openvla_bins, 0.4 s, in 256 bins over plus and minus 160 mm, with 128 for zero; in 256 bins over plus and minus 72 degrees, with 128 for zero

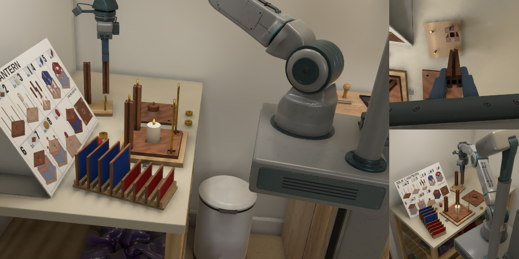R -296 -243 1425, -8 89 45, -16 -45 88, 22. Base. Camera 619, 8 -89 -44

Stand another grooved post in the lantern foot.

179 106 71 128 133 130 1 128 128 128
